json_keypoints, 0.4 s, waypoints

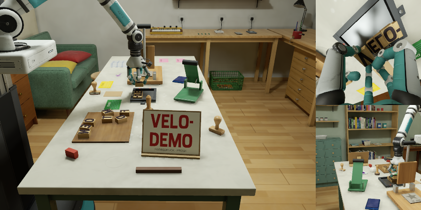R 544 320 74, 0 0 -100, -100 2 0, 34, tips 0 -43 146, 25 -8 109, 8 14 148, -8 14 147, -25 -8 108. Base. Camera 688 -1095 558, -2 91 -40, 100 2 0
{"arm": {"points": [544.6, 320.2, 193.7, 571.2, 319.3, 73.7, 517.4, 320.1, 73.8], "thumb": [0.0, -42.7, 146.2], "index": [25.4, -8.5, 108.6], "middle": [8.4, 13.5, 147.8], "ring": [-8.5, 13.6, 147.5], "little": [-25.3, -8.0, 108.5]}, "base": [0.0, 0.0, 0.000]}

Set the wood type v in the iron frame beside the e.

{"arm": {"points": [545.0, 323.5, 180.9, 564.9, 323.9, 61.0, 526.4, 323.6, 60.8], "thumb": [0.0, -31.5, 143.0], "index": [25.9, -7.8, 108.8], "middle": [7.5, 7.1, 145.1], "ring": [-7.5, 7.2, 144.6], "little": [-25.4, -8.1, 108.4]}, "base": [0.1, 0.1, 0.000]}
